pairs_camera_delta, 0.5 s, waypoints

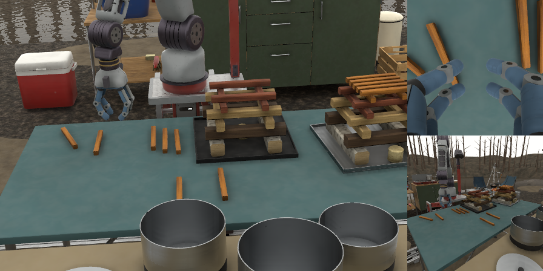R -270 -68 1778, 5 90 44, 98 4 -18, 28, tips 18 -22 146, 18 22 146, -18 23 147, -18 -22 146. Base. Camera 820, -4 -90 -44

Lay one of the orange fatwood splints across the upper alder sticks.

position x=-64 y=+47 z=+31 rotation rx=-0.5 ry=-12.1 rz=-5.5 thumb thumb_x=+0 thumb_y=+1 thumb_z=+0 index index_x=+0 index_y=+0 index_z=+0 middle middle_x=+0 middle_y=+0 middle_z=+0 ring ring_x=+0 ring_y=+1 ring_z=+0 | base forward=+0 left=+0 turn_left=+0.0
